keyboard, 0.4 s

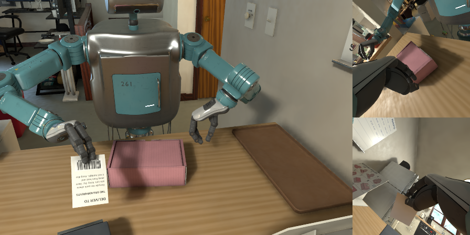R -201 386 519, 60 49 -63, 31 -87 -38, 0, tips 15 42 123, 24 52 125, 4 51 124. L 93 459 727, 5 100 0, 100 -5 6, 9, tips 15 -35 125, 21 -58 125, 4 -58 126. Base. Camera 593, 1 47 88, 100 -1 0

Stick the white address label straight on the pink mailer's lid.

R> d28 w58 e7 l3 middle 1 2 2 L> x1
